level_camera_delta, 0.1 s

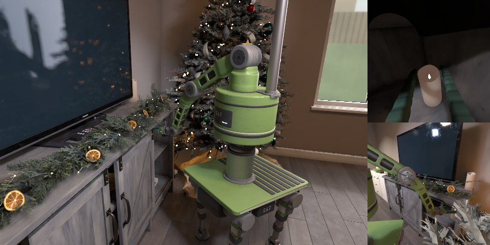R -293 712 1966, -75 23 62, 63 0 78, 77. Camera 838, 1 31 95, 100 -2 0

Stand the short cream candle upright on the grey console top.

R501498498500500500491
